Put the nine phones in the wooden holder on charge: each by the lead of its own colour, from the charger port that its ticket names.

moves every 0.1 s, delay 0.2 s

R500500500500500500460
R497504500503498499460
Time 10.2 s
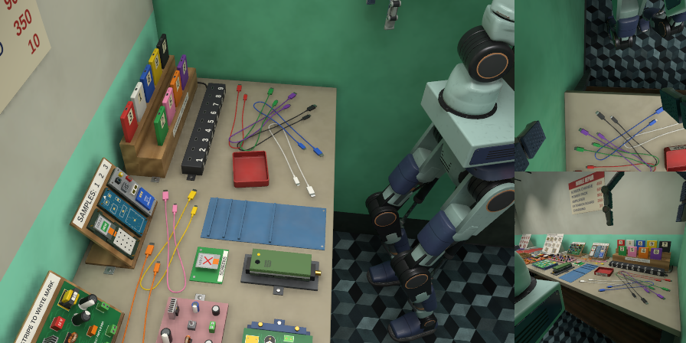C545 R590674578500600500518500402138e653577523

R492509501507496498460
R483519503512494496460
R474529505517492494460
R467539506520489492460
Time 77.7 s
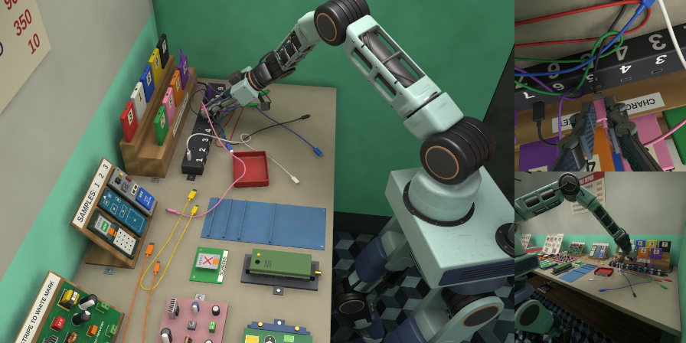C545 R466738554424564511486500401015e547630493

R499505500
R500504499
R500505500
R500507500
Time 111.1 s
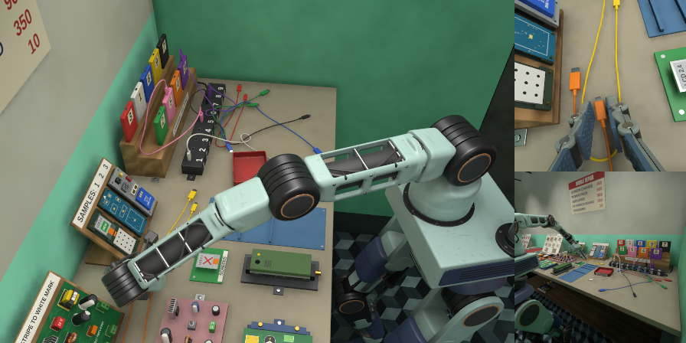C545 R442753421501576564600500498019e516660399

R500502499
R499503499499501500481
hold
R499503499
hold
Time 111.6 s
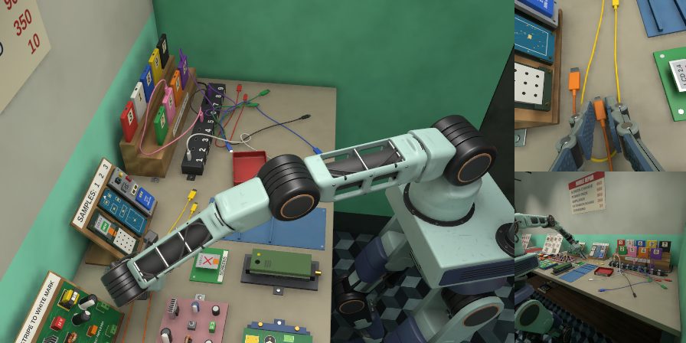C545 R442753421502577564600500498014e516660400

hold
hold
R499502500
R499497500
R499491500
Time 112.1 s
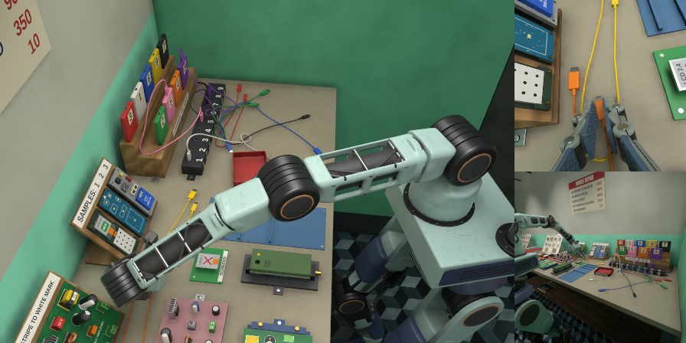C545 R442754421502577564600500497011e516660400

R500482501
R500478501
R500485500
R500495500501500500500
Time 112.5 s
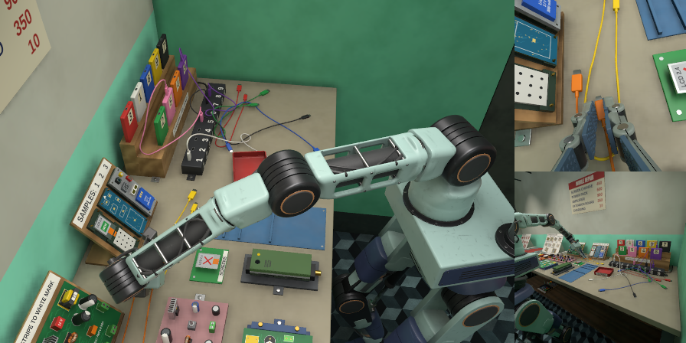C545 R442750421501577564600500498011e516656400

hold
hold
R504490502499501501500
R509479507499502503500
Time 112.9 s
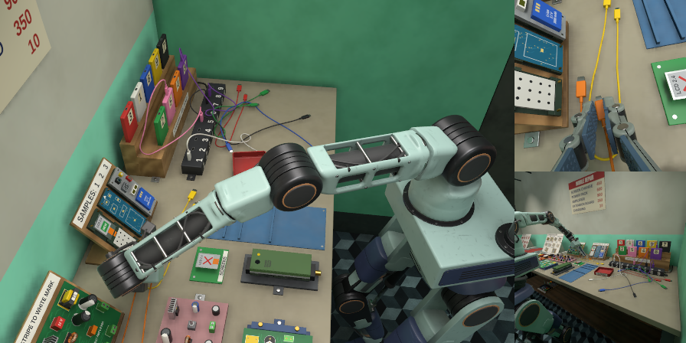C545 R442746421501577564600500498011e516654400

R515469517497503506500
R522466527496505509500
R527464537495507510500
R530467541494508510500
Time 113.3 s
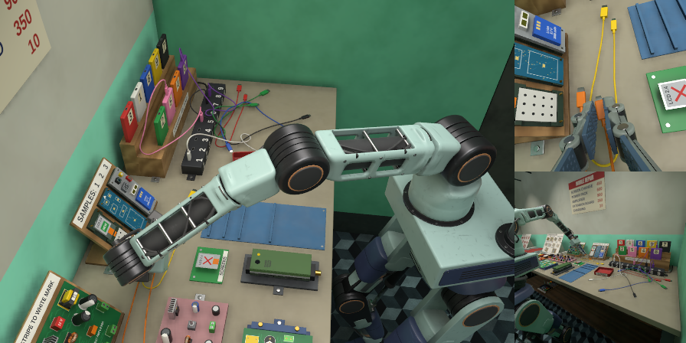C545 R445739425499578563600505496011e519639401

R531469545494508510500
R532470546494508510500
R531472547494508509500
R530474547493508509500
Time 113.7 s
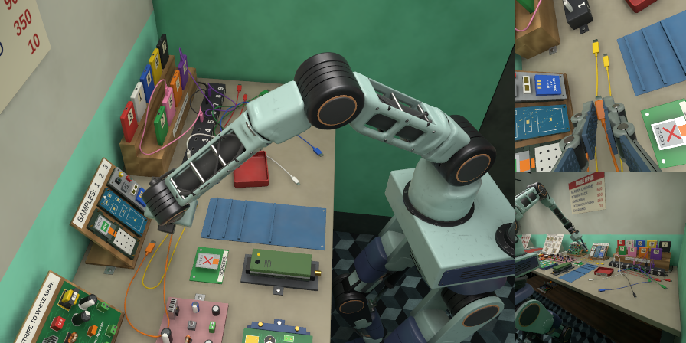C545 R457724441491582556597521485011e532611409

R530475548493509509500
R529475549492509508500
R527477549491510508500
R527478551491510508500
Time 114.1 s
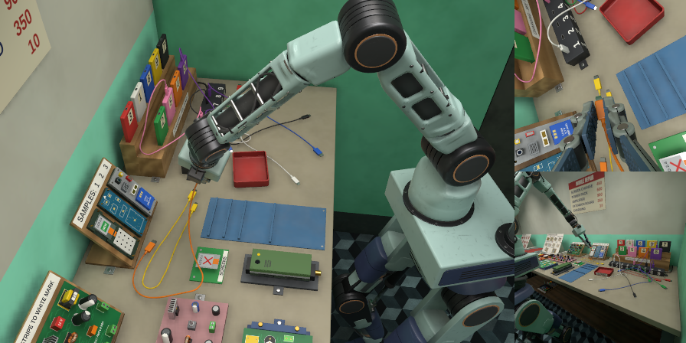C545 R471712462484586549590533471011e547594420

R526480552491511508500
R524482553490512507500
R522484555489513507500
R520486556488513507500
